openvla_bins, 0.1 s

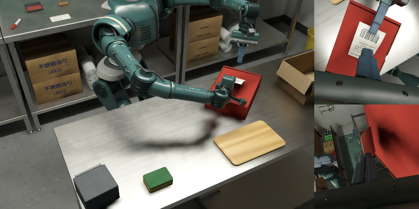R 329 -101 1431, 44 -38 81, -11 88 47, 0. L 360 -195 1420, -11 92 37, -96 -20 21, 0. Base. Camera 994, 0 -76 -65

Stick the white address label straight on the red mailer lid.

128 128 128 128 128 128 0 128 128 128 128 128 128 0 128 128 128
